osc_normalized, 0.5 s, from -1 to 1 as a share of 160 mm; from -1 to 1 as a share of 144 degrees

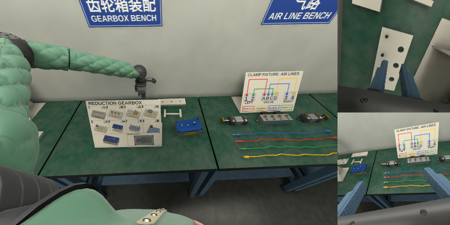R 421 -583 1372, 77 40 -50, 46 -89 1, 110. L 777 388 961, -1 0 -100, -93 -36 1, 24. Base. Head 16 47. Camera 136 20 1595, 65 19 -74, 28 -96 0

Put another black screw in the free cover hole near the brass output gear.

[0.001, 0.002, 0.001, 0.000, 0.000, 0.000, -1.00, 0.090, 0.181, -0.313, 0.001, -0.001, 0.229, 0.57, 0.000, 0.000, 0.000, 0.000, 0.000]
